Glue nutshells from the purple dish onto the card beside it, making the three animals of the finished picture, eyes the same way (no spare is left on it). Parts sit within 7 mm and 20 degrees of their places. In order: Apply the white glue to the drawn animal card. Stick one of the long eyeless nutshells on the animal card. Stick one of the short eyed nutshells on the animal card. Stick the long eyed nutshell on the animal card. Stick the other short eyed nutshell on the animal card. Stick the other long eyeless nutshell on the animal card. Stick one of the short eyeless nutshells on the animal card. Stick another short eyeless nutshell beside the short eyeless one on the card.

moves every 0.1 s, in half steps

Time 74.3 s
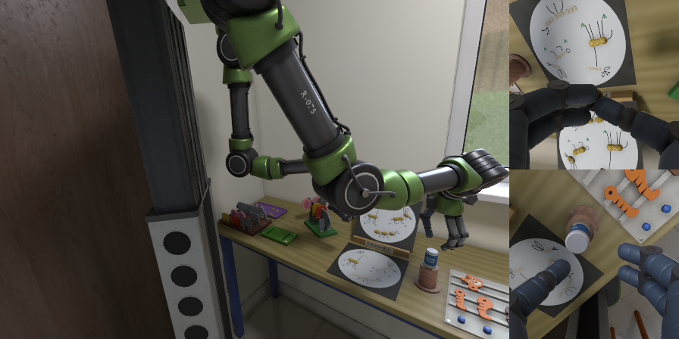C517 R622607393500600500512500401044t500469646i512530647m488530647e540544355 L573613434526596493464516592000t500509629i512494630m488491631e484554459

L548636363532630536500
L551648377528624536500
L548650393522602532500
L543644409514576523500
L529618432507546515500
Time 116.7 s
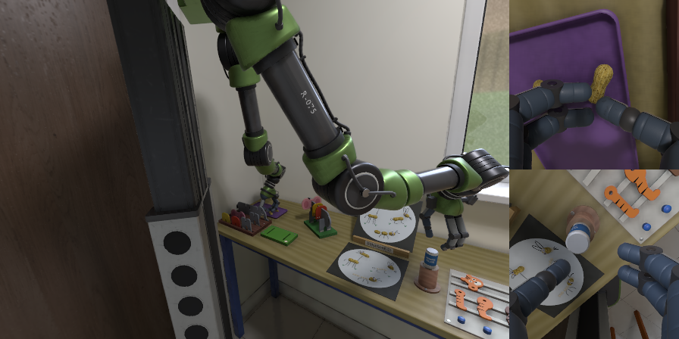C517 R622607394500600500512500401044t500469646i512530647m488530647e540544355 L507648540500600500412500452002t500510630i512489632m488493630e499552476

hold
hold
hold
L498470498504500500500
L498438498510500499500
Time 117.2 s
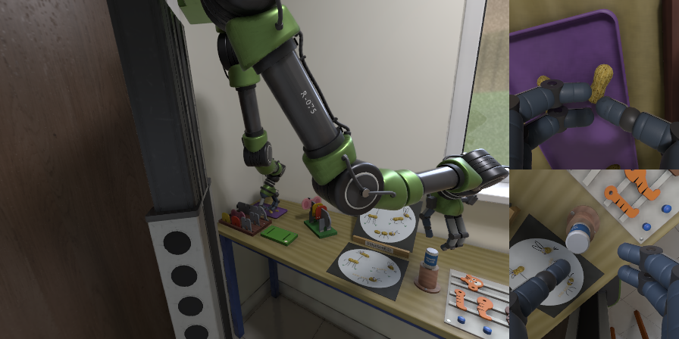C517 R622607394500600500512500401044t500469646i512530647m488530647e540544355 L507645541500600501412501452002t500510630i512489632m488493630e498552475

L498390494522500498500
L501352490532500494500i500505497
L514326475539500491500
L533320456541500487500
L565344428539502481500
